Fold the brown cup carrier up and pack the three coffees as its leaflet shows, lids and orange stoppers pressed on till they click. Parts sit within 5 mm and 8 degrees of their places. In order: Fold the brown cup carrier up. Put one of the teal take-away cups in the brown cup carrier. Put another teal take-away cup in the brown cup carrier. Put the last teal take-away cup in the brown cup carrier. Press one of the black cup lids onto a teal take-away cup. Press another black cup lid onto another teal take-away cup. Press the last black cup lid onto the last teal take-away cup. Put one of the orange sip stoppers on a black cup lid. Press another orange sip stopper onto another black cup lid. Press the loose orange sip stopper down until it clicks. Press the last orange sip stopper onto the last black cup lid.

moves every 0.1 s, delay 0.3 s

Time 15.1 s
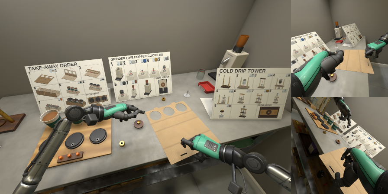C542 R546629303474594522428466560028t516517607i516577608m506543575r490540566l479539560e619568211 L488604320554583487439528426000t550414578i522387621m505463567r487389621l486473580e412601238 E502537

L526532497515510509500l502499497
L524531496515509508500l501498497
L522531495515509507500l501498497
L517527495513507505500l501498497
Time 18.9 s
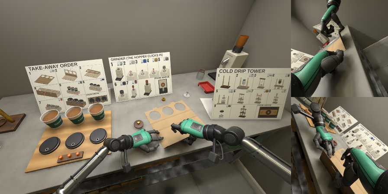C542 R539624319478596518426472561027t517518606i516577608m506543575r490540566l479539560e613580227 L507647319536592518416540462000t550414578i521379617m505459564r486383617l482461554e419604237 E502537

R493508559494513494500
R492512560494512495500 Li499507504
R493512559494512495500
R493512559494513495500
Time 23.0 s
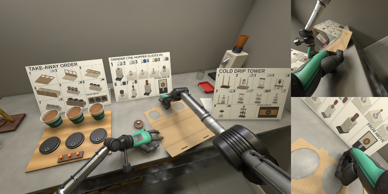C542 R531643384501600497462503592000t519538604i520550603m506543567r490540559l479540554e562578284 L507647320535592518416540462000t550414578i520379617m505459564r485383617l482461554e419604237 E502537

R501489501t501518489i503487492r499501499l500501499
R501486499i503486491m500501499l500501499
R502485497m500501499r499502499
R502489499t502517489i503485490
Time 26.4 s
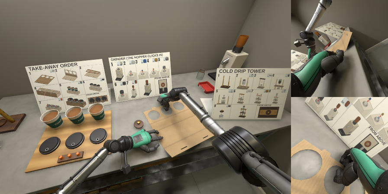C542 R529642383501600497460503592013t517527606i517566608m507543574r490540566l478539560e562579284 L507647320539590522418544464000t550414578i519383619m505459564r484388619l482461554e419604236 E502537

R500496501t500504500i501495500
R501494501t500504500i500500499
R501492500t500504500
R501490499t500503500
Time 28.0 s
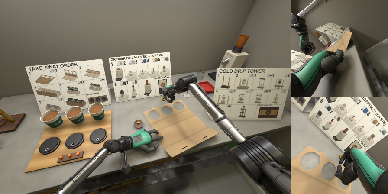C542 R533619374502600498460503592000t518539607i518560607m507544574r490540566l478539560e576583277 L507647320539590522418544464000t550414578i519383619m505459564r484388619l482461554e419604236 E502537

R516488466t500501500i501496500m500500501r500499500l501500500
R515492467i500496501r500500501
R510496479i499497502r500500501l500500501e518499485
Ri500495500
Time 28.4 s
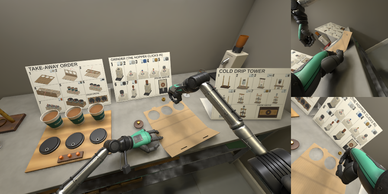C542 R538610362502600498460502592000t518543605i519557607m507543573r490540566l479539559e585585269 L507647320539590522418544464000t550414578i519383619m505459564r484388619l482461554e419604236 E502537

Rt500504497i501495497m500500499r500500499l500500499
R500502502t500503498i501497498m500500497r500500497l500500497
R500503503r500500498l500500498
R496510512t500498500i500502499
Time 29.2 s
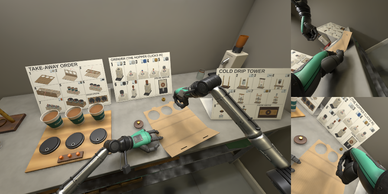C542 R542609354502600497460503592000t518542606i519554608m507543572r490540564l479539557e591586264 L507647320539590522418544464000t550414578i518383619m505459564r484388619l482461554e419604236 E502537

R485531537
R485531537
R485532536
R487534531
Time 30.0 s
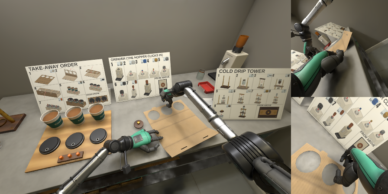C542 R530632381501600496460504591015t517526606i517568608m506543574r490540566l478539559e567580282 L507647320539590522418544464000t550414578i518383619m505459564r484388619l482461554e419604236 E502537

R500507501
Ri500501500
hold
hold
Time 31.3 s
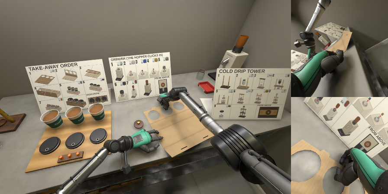C542 R529642384501600498460503592007t517531606i518562607m506543574r490540566l478539559e560578285 L507647320539590522418544464000t550414578i518383619m505459564r484388619l482461554e419604236 E502537

Rt500503500i500496501
Rt500503500i500496501
Rt500500499i500499499
Rt501502498i501497498m500500498r500500498l501500498
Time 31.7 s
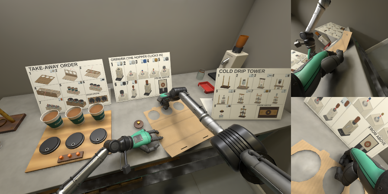C542 R529642384501600498460503592002t517534606i518558607m506543574r490540566l478539559e560578285 L507647320539590522418544464000t550414578i518383619m505459564r484388619l482461554e419604236 E502537

Rm500500497r500500497
Rt501503499i501496499m500500497l500500497
Rm500500497r500501498
Rr500501498
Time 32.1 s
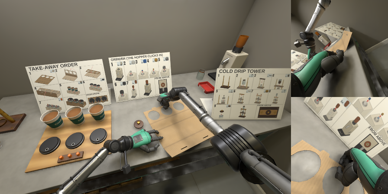C542 R529642385501600498460503592000t517535606i519557608m506543573r490540565l479539559e560578285 L507647320539590522418544464000t550414578i518383619m505459564r484388619l482461554e419604236 E502537

hold
Ri500496498
R500503500
R501501500
R501498500
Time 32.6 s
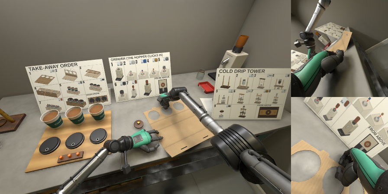C542 R529642385501600498460503592000t517535606i519557608m506543569r490541562l478539556e560578285 L507647320539590522418544464000t550414578i518383619m505459564r484388619l482461554e419604236 E502537

R501495500
R501492500
R501490499
R501488499t501504498i501495498r500500499l501501499
R502486498m500501499
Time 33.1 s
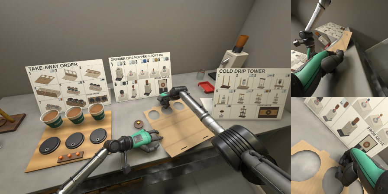C542 R529640384501600497460503592000t517535606i518557608m506543569r490541562l478539556e561578284 L507647320539590522418544464000t550414578i519383619m505459564r484388619l482461554e419604236 E502537

R502483496t500505497i501494497m500501498r500501498l500501498
R503480494i501493497
R505478491t500501500i501496498
R506476488t500499501l500500501
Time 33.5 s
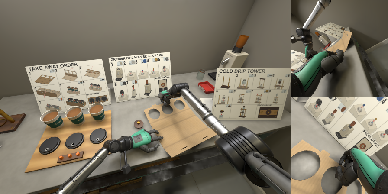C542 R530635383502600497460503592000t518537605i519557608m506544569r490541561l479540555e564579283 L507647320539590522418544464000t550414578i519383619m505459564r484388619l482461554e419604236 E502537

R507475485m500500501r500500501
R509475482
R511476477t500501499i500494497
R512477473i501494497m500500499r500500499l501500499
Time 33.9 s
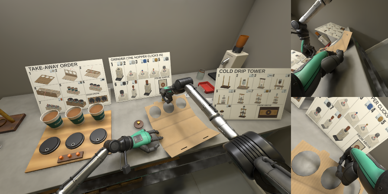C542 R531624379502600498460503592000t518539605i519557608m506544567r490542560l478541554e570581281 L507647320539590522418544464000t550414578i519383619m505459564r484388619l482461554e419604236 E502537

R514481470t500502499i501493497
R515485467t500502499i501494498m500500498r500500498
R516489464l500500499e529505477
R517494463t501503499i501495499m500500498
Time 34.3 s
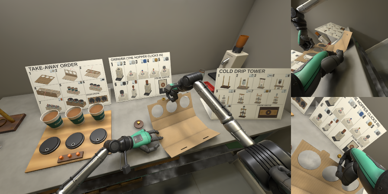C542 R535613370501600499460502592000t518540604i519555606m506544567r490542560l479541554e579583275 L507647320539590522418544464000t550414578i519383619m505459564r484388619l482461554e419604236 E502537

R514498471t501504499i501494498r499501499l500501499
R508500485t501505498i501493497m500501498r499501498l500501498
Rt501506498
Ri502492497
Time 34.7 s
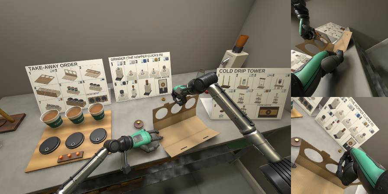C542 R542607355502600498460502592000t518540604i519554606m506544565r490542558l478541553e590585266 L507647320539590522418544464000t550414578i519383619m505459564r484388619l482461554e419604236 E502537

Rm500500499r500501499
hold
R499504500t500504498i499494496
R497505498499500500500t499501499i498498498r500499500
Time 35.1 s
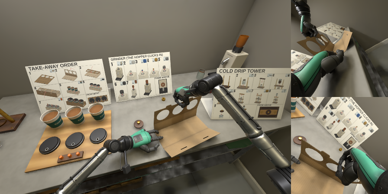C542 R543607353502600498460503592000t518540604i521553607m506545564r490543557l478542551e592585263 L507647320539590522418544464000t550414578i518383619m505459564r484388619l482461554e419604236 E502537

R494507495499501500500t499500500i499500500m500500501
R489508491t500498500i500502500
R485508487t501498500i501502500
R484506486t500497500i500503500
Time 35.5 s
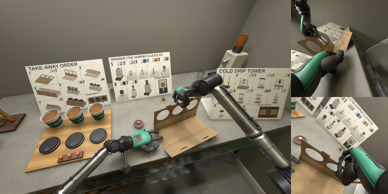C542 R542607352501600497461503592000t518540604i521554607m506545563r490543556l478542551e592585263 L507647320539590522418544464000t550414578i518383619m505459564r484388619l482461554e419604236 E502537

R487503486t500493501i499507500m500500502r500499502l500499501
R492500486t499487502i498514500m500499505r500499504l501498503
R496499488t499484503i497518500m500500505l501498506
R498500493t498482506i496517503m500499509r500499506
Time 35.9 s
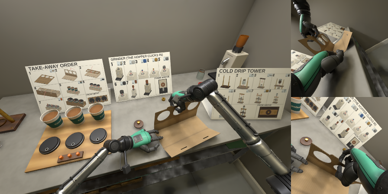C542 R537610347501600497461503592000t518537604i521558607m506545564r490542557l478542551e592588261 L507647320539590522418544464000t550414578i518383619m505459564r484388619l482461554e419604236 E502537

Rt496484511i496515511m500499508
Rt498485515i498512517m500499508r500499504l500500502
Rt502487512i499511513m500500506r500500502l500500502
Rt501492507m499501505
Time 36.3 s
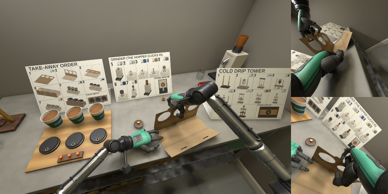C542 R535608342501600498461503592029t516517610i517578610m506544571r490540563l479539557e592589259 L507647320539590522418544464000t550414578i518383619m505459564r484388619l482461554e419604236 E502537

Rt501497502r500500501
Rt499499500
R501506501
R502504498500500500500t499499500m500500502
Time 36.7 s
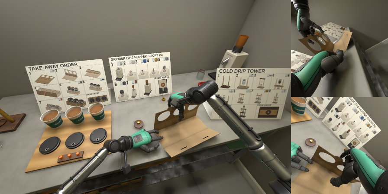C542 R535608342501600498461502592051t516502624i515592626m506544576r490540565l478539559e592589259 L507647320539590522418544464000t550414578i518383619m505459564r484388619l482461554e419604236 E502537

R503501493502500501500
R506498485503500502500m501499501
R510495477504500502500
R513497472503500502500m500500497
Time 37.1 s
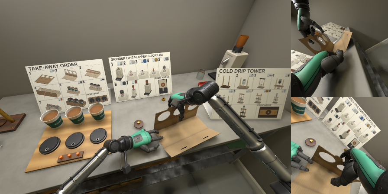C542 R535607341501600499461501592052t515501624i515592626m506544577r490540566l478539559e593589258 L507647320539590522418544464000t550414578i518383619m505459564r484388619l482461554e419604236 E502537

R514502471502500501500
R513508473502500501500
R512512476502500501500m500500499
R511516479502500501500
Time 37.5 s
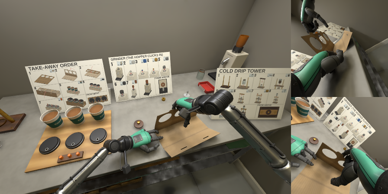C542 R539606331498600504461496592053t515501625i515594625m506544576r490540566l478539559e600588248 L507647320539590522418544464000t550414578i518383619m505459564r484388619l482461554e419604236 E502537

R509519481503500501500i499497500
R508520484503500501500
R507521487502500501500i500496500
R505520491501500501500i500496500
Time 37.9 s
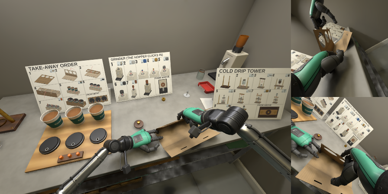C542 R543611321497600508461491592053t515501625i515595625m506544574r490540566l478539559e607586234 L507647320539590522418544464000t550414578i518383619m505459564r484388619l482461554e419604236 E502537

R504519494501500501500
R503517497i500496501
R502514499i501496501
R501509501
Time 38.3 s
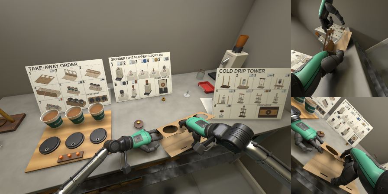C542 R545618316495599513461486591053t515501625i514593625m506544574r490540566l478539559e610583223 L507647320539590522418544464000t550414578i518383619m505459564r484388619l482461554e419604236 E502537

hold
hold
R500502502l501498499
Rl500500497
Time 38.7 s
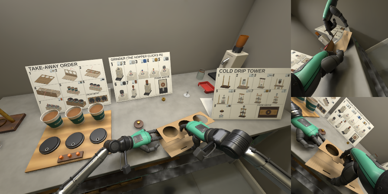C542 R546622315494599513462486591052t515501625i515591625m506544574r490540566l478539559e610583220 L507647320539590522418544464000t550414578i518383619m505459564r484388619l482461554e419604236 E502537

Rl500500497
Rl500500497
hold
Rl501499498
hold
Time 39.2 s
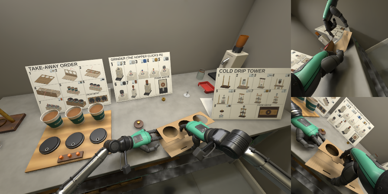C542 R546622315494599513462486591052t515501625i515591625m506544574r490540566l478539556e610583220 L507647320539590522418544464000t550414578i518383619m505459564r484388619l482461554e419604236 E502537

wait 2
R500506499503503502500
R500510497506505504500
R501511497509502504500
R502509500512498504500
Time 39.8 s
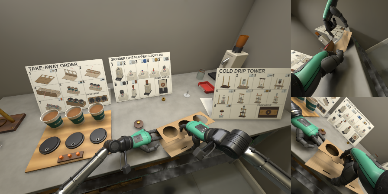C542 R546622315494599514462485591051t515501625i515591625m506544574r490540566l479538554e610583220 L507647320539590522418544464000t550414578i518383619m505459564r484388619l482461554e419604236 E502537

R500508500513500505500
R498508500512504506500
R498507500509503505500
R499506501507501503500
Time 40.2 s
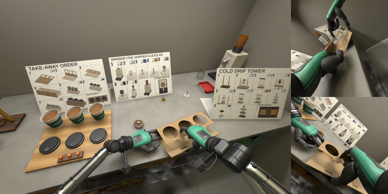C542 R546625315488595528465470589052t515501625i515591625m506544574r490540566l479538554e608583211 L507647320539590522418544464000t550414578i518383619m505459564r484388619l482461554e419604236 E502537

R497504500504506503500
R494503499500513504500
R492501499497517504500
R491500499496518505500
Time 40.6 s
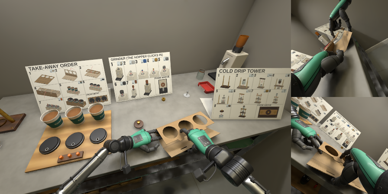C542 R545627315484590541471456585052t515501625i515591625m506544574r490540566l479538554e602586203 L507647320539590522418544464000t550414578i518383619m505459564r484388619l482461554e419604236 E502537

R491500500496518505500
R492500500496518505500
R492500501496518505500e447509492
R491499502496518506500e456506497
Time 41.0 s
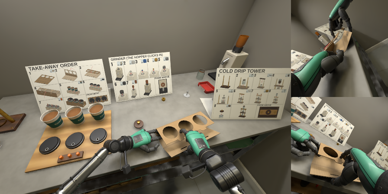C542 R543627314487590541495458591052t515501624i515591625m506544574r490540566l479538554e583595194 L507647320539590522418544464000t550414578i518383619m505459564r484388619l482461554e419604236 E502537

R491499502495517506500e465505503
R492498503494516506500e472506506
R493497503493516507500e479507511
R495497503493514507500e486507513
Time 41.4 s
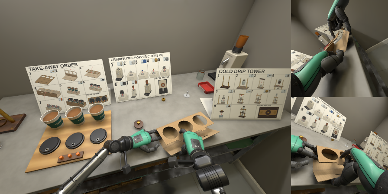C542 R540627314490591540521463591052t514501624i515592625m506544574r490540566l479538554e563600191 L507647320538590522418544464000t550414578i518383619m505459564r484388619l482461554e419604236 E502537

R497498503495509505500e492505509
hold
hold
hold
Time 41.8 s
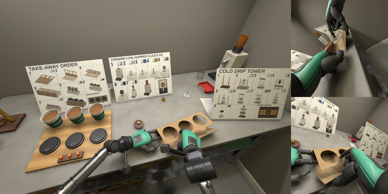C542 R538625314488593534542474587052t514501624i515592625m506544574r490540566l479538554e554602194 L507647320539590522418544464000t550414578i518383619m505459564r484388619l482461554e419604236 E502537

R499500506494499502500e508507516
R498499512490498504500e515512531
R497498516489498505500e513512538
R496497516490499504500e507509536
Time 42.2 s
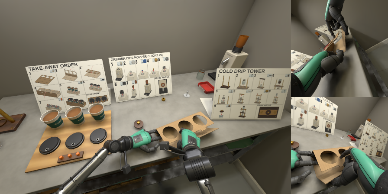C542 R537625315488594533543475587052t514501624i515592625m506544574r490540566l479538554e553602196 L507647320539590522418544464000t550414578i518383619m505459564r484388619l482461554e419604236 E502537

R496496515492499503500e505507531
R496496515495499502500e505505527
R496498515496500502500e505504525
R496498514496500501500e504502523
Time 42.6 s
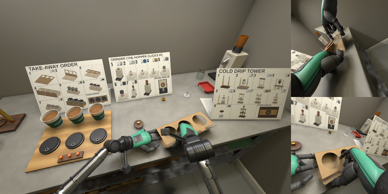C542 R535624319482596519542490590053t513499624i515590625m506544574r490540566l479538554e558607208 L507647320539590522418544464000t550414578i518383619m505459564r484388619l482461554e419604236 E502537

R497499510497500501500e502501515
hold
Rt503504501i500501500
hold
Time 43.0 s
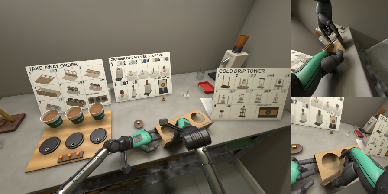C542 R534623324480597514541495591054t512498624i515589626m506544574r490540566l479538554e560608218 L507647320539590522418544464000t550414578i518383619m505459564r484388619l482461554e419604236 E502537

hold
R499501503499504502500e499501503
R498500504499507503500e499501504
R498501504498506503500e501500506
R499502503497504503500e504500507
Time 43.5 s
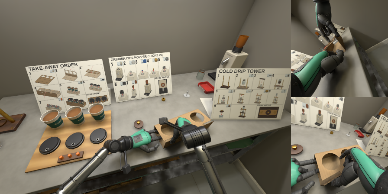C542 R534623324479597514542496591053t512498624i515589626m506544574r490540566l479538554e560608219 L507647320539590522418544464000t550414578i518383619m505459564r484388619l482461554e419604236 E502537

R500503502496503503500e506500508
R500504502496503503500e506500508
R500504503496503503500e506500509
R500504502496503503500i498498500e506500508
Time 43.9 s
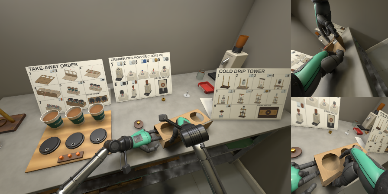C542 R533623324477596514548499588053t509499624i516591626m506544574r490540566l479538554e561608221 L507647320539590522418544464000t550414578i518383619m505459564r484388619l482461554e419604236 E502537

R500501500500507502500t506502501e507499502
R499500497503511501500e508498497
R498501498503511501500e506499497
R498502500502509502500e502500501
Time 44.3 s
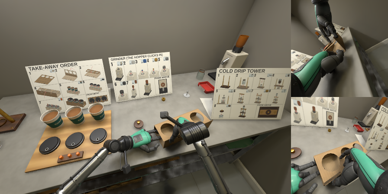C542 R533623324474596511551504586052t511500624i515590625m506544574r490540566l479538554e564608224 L507647320539590522418544464000t550414578i518383619m505459564r484388619l482461554e419604236 E502537

hold
R498501502500503501500
hold
hold
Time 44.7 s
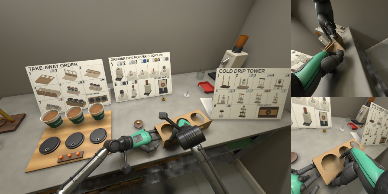C542 R533623323474595518562502579051t510501625i515589625m506544574r490540566l479538554e567608223 L507647320539590522418544464000t550414578i518383619m505459564r484388619l482461554e419604236 E502537

R499501502 L500501501
R500501501 L501491501
L499490501
R500500500t503502501 L495493498
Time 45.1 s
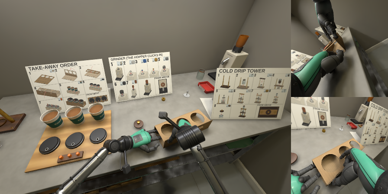C542 R533623323474595518562502578051t510501625i515589626m506544574r490540566l479538554e567608223 L507647320538590522418544464000t550414578i518383619m505459564r484388619l482461554e419604236 E502537

R502495496 L487496494
R504487492 L480494491
R504477492t502500500 L476484490r500502500
R502472493 L478472491
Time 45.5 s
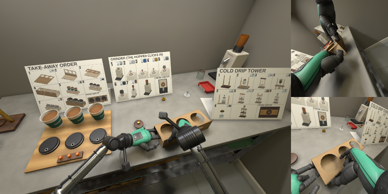C543 R533623322474595518562502578051t513501625i515589626m506544574r490540566l479538554e567608222 L506643319536592519417540462000t550414578i518390622m505459564r484401623l482461554e418604236 E502537

R501472496 L484468493
R501476497e500499512 L490471496
R501485498 L495482498
hold
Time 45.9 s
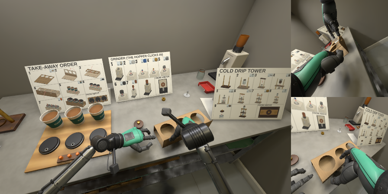C542 R534613319474595519563502578050t515502625i515589626m506544574r490540566l479538554e567608223 L497635315535592519416540462000t550414578i518390622m505459564r484404623l482461554e410600232 E502537

hold
hold
hold
hold
R500499500
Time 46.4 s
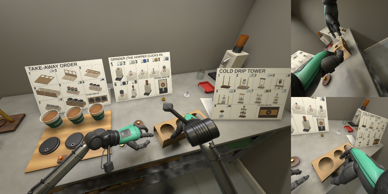C542 R534608318474595518563502578050t515501625i515589626m506544574r490540566l479538554e567608226 L495629314535592518416540462000t550414578i518390622m505459564r484404623l482461554e406598231 E502537

hold
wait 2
R499494508502503500500e503499512 L491488505500498500500t507519519i503526504m500496536r504515498l499503526
R498489519504507499500e504498525 L480475510501495500500t495547539i503521504m499462559r504509498l494484550
R497490531506511498500e501496534 L469467514502493500500t462578542i502511501m498449552r503499498l489453550e486491496
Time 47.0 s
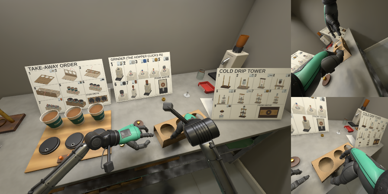C542 R534608318474595518563502578050t515501625i515589626m506544574r490540566l479538554e567608226 L495629314535592518416540462000t550414578i518390622m505459564r484404623l482461554e406598231 E502537

R496494539507513498500e499494538 L462466516502491500500t460568528i501493500m499449524r501487500l494440524
R496496544508513498500e500491542 L457466517503490501500t470550507i500488500m500468504r500484500l500454497
R497497546507513498500e498489542 L456467516503490501500t490525498i500492500m500482500r500488500l499478493
R498499543506510499500e496488537 L456468515503490501500t495512497i500494499l500489495
